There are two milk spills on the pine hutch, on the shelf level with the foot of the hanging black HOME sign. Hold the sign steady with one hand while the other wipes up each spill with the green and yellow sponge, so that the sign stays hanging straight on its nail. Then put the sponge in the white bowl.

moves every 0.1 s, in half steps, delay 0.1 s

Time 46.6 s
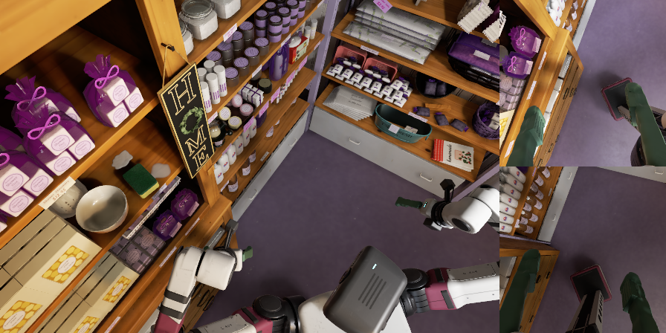C560 R623735343491590542585529456100e675708291 L482720310502591541600498499100e454705247

hold
R499500504502496501500 L498500501500498500500
R495502510502492501500 L496500501501496502500
R491502517505486503500 L495500504504494505500
R488504524508480506500 L491502505506490507500
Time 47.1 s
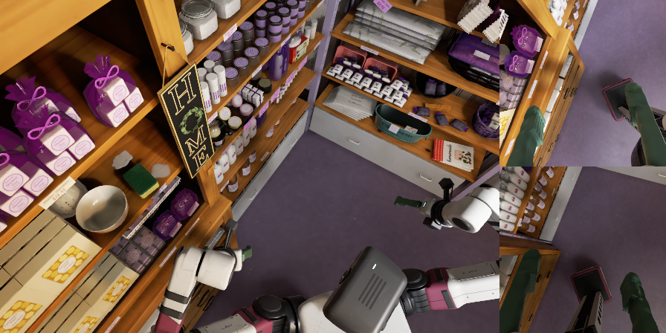C560 R622735345488590543586531460100e675709292 L482720310500591541600499501100e454705247

R482504532512474507500 L488502508506488507500
R476504540514470506500 L486502510507486508500
R473502541515468508500 L483502511509484510500
R468500541517470509500e505560574 L478500511511482509500
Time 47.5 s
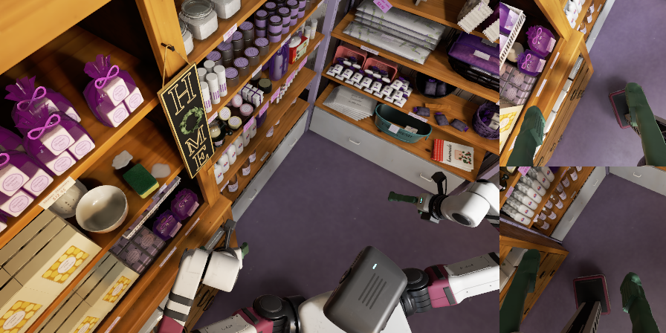C560 R618736352475584547591538481100e678716301 L479721311491588546599505511100e455705246

R462498540519470509500e494568592 L474498512512482511500
R456496542519472509500e486560586 L472496512512482511500
R452494543519472509500e478552575 L473496514514484511500
R448492543519472509500e472546569 L471494515514486511500
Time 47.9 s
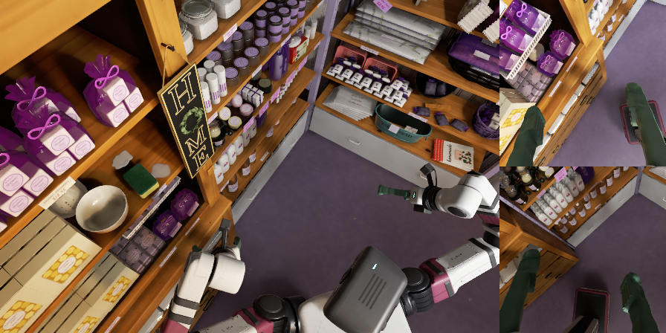C560 R609735361458575550589545507100e677730318 L473720314477583551596511525100e455705245

R443490540521472508500e467544566 L471492515515486510500
R439488539522474510500 L469490515516486512500
R434486538522476512500 L470488517516486512500
R430482537522476512500 L470486519517486509500
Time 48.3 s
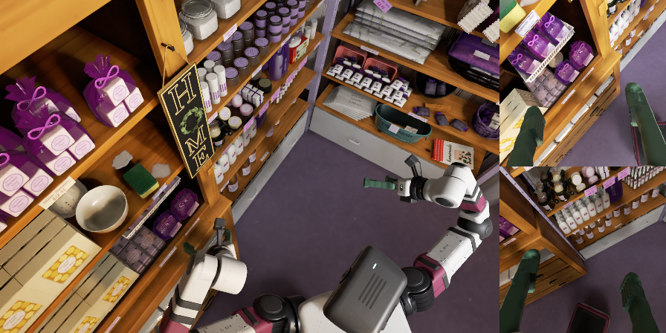C560 R598733369444566551583547530100e669740334 L468719317466575557593515535100e453707246

R425480537524476512500 L468484520518488511500
R419478537524476512500 L466484520518490511500
R412476534525478513500 L467482522518490511500
R405472532525480513500 L465480523519490509500
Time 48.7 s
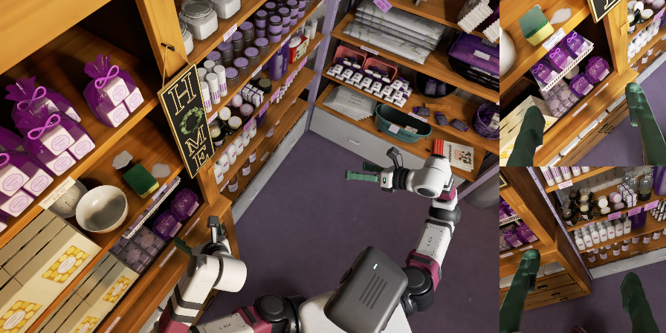C560 R579729378428549549569547555100e655749347 L460715322454563563587517546100e451709249

R404470526525482513500 L465478523519490509500
R402472523525484513500 L466476527520490511500
R402472521524486512500 L466474527520490511500e488514522
R403472516522488512500 L469472528521492508500e492508515
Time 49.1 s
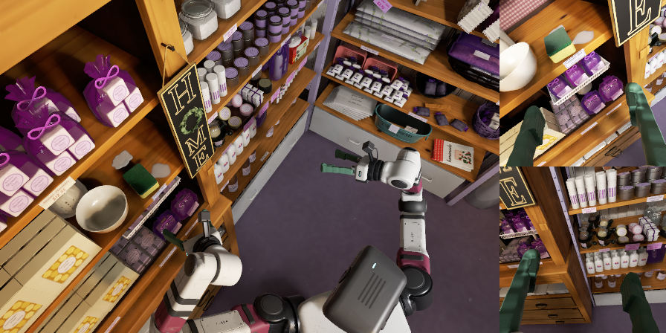C560 R558723384418533546556541572100e635756357 L452710328445549567582516555100e447712253

R401474512522490510500 L465472531521490508500e498502507
R401478511521492508500 L463472532520490511500e486516529
R400482507521494508500 L465472536521490508500e473534564
R397486505521496506500 L464472540521490506500
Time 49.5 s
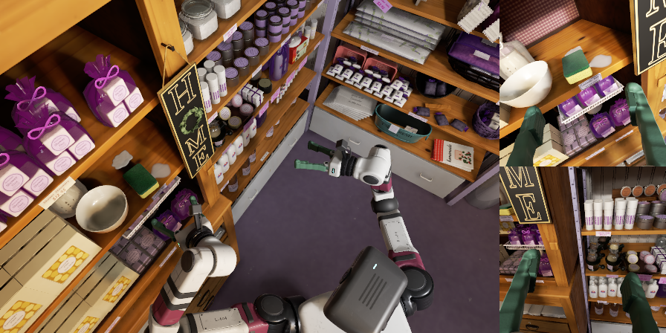C560 R535718387412521543548532582100e612759360 L444704334437535570577512563100e445715258

R397490505520498503500 L465476544518490505500
R398494501520500503500 L467480543516488504500
R403500495521500500500 L472484540513488502500
R403504491520502498500 L478490538513488500500
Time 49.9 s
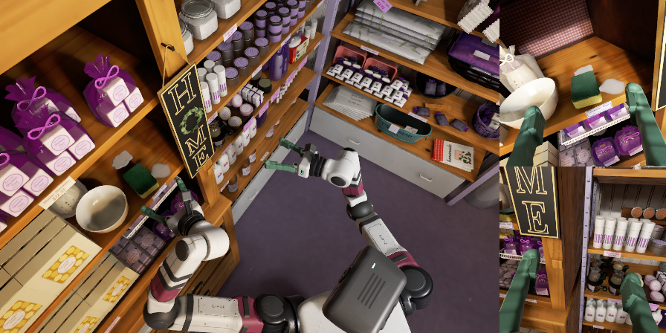C560 R512716387411512544546520587100e591761356 L436699344431525568571506570100e441722273

R409508489520504496500 L483494534509490502500
R417514489519504494500 L488498531506492500500
R435514490517504493500 L492500523504494499500
R456512492513502494500 L494500516502496499500
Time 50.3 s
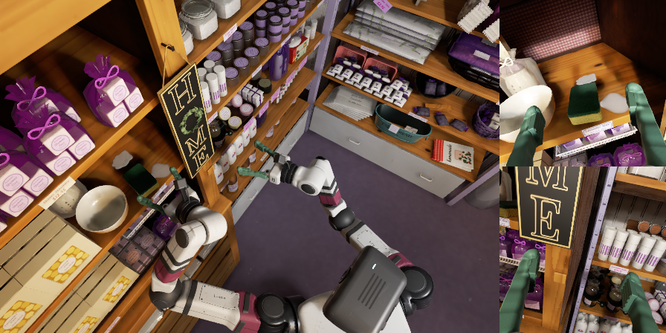C560 R492718384412509548548505588100e575763348 L433698351426521564566501575100e441727286

R477508494 L499500511502498499500
R493502498502502499500
hold
R504500501
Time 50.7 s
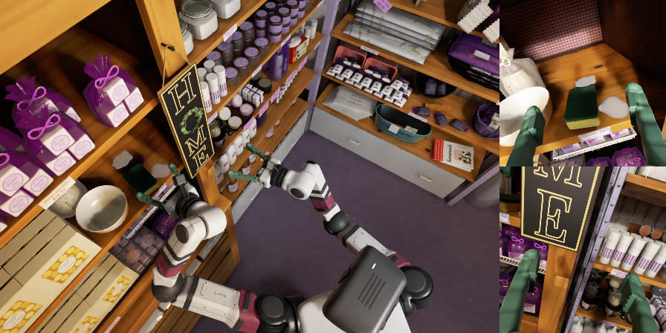C560 R487720383413509549549500587100e570763345 L432698353425521563565500576100e441729290

L499500498500500500482
R496502514500502500500 L490510503497502497500
R486504531501508502500 L477522507491504490500
R477508549501514502500 L464534511485506484500
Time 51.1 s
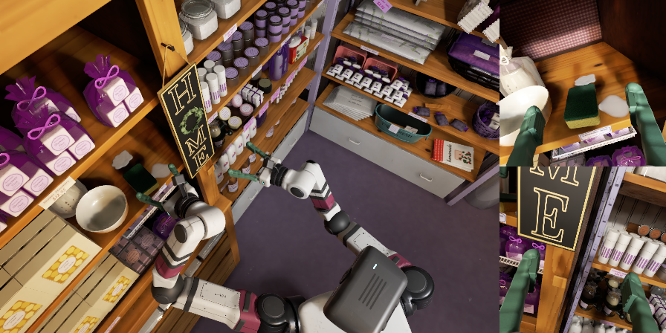C560 R487720385414509550551500586100e570762345 L431700354426523564565500576099e441729289

R470510559501518502500 L451546512479510479500
R468508555501516502500 L449548517481510478500
R466504541 L454542520485506484500
R473500527502504501500 L463534523488504489500
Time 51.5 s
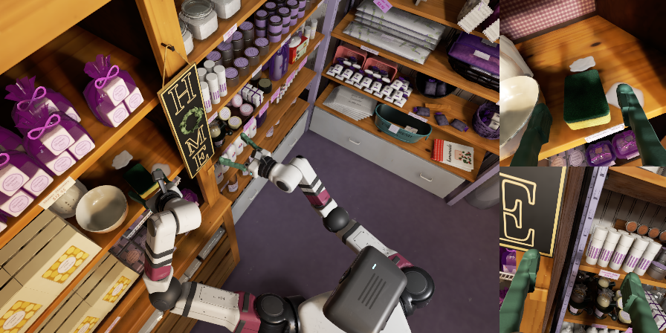C560 R480722397420508559560500580100e568756345 L420709357435543563570500572082e440729285

R482500518 L473528527494502493500
R489500512 L477522528497500497500
R492498509 L476520526497500497500
R490498507 L482514518
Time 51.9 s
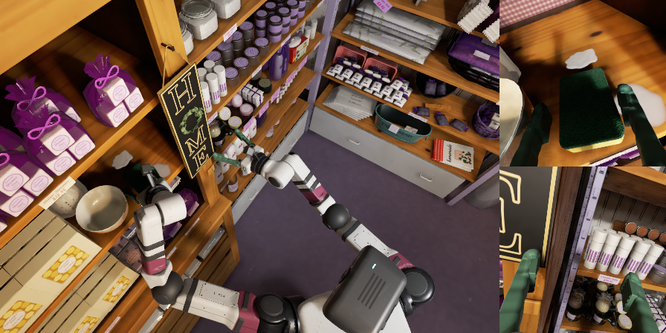C560 R476722401421507560561500580100e567750345 L414715363439549562571500571082e440732289

R490500507
R489500505 L500500500
R489498505
R493498504
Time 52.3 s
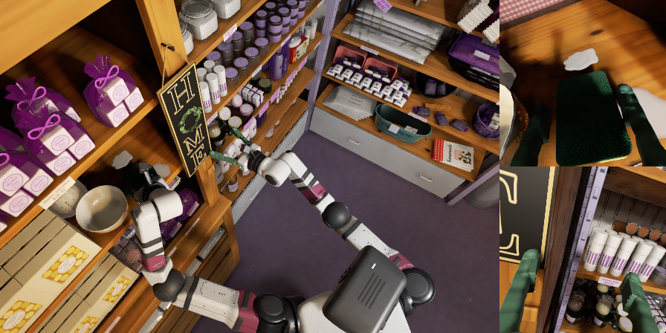C560 R473722402421507560561500580100e566746345 L412717364439550562571500571082e441733291

L502500499
hold
hold
hold
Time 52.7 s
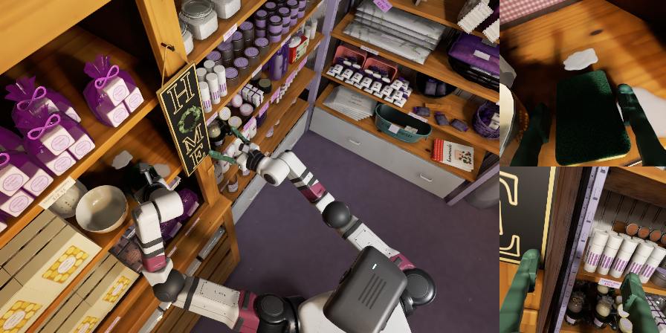C560 R473722403421507560561500580100e565744345 L412717364439550562571500571082e441734290

hold
R498500501
R499500502
R497500503
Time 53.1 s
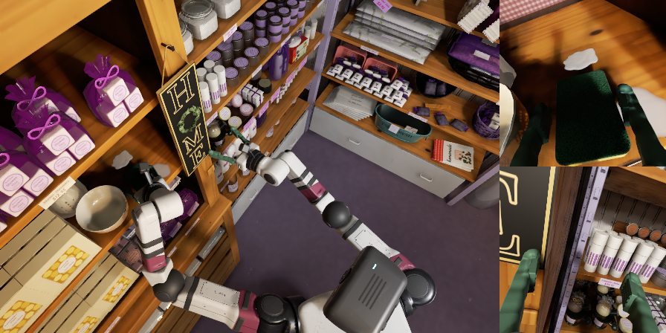C560 R473722403421507560560500580100e565743345 L412717364439550562571500571082e441734290

R495500504
hold
R495500504
hold
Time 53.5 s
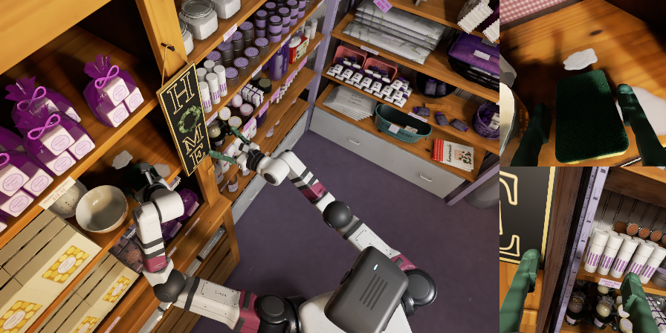C560 R473722403420507560560500580100e565743344 L412716364439550562571500571082e441734290

hold
L497502503498500501460
R495500504
hold
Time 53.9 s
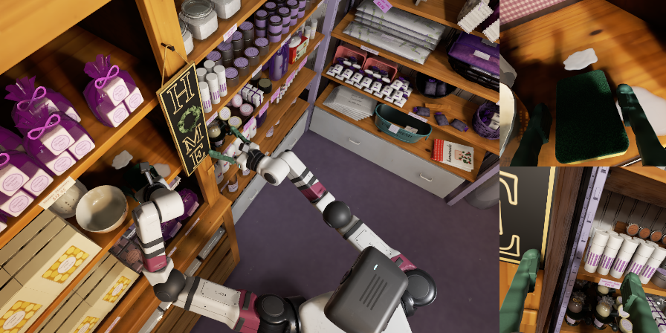C560 R473722403420507560560500580100e565742344 L412716364439550561571501571082e441734291

hold
R493500506
hold
R495500504
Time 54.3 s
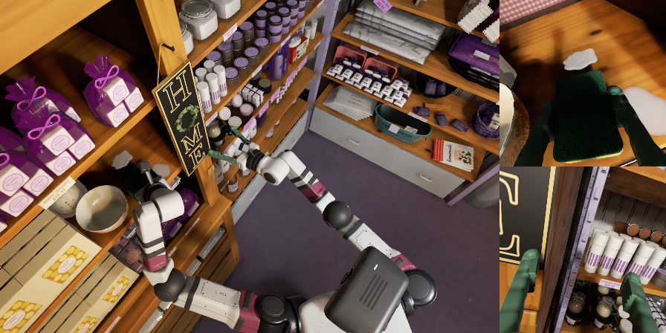C560 R472722403420507560560500580100e565742344 L412716364439550561571501571061e441734291

hold
R495502504498502501500
hold
R493500504 L499504502
